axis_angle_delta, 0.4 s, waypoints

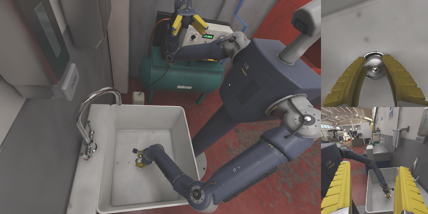R 337 -229 1329, 13 99 -8, 97 -15 -18, 110. L 547 93 573, 33 -10 -94, -29 -96 0, 42. Camera 645 366 1623, -26 -55 -80, -97 19 18

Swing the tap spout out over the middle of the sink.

right position: 5.9 3.3 -1.6; rotation: -0.82 0.31 -0.47 12.6; gripper: 7.0
left position: -0.4 0.6 7.2; rotation: -0.18 -0.98 -0.11 0.1; gripper: 4.1
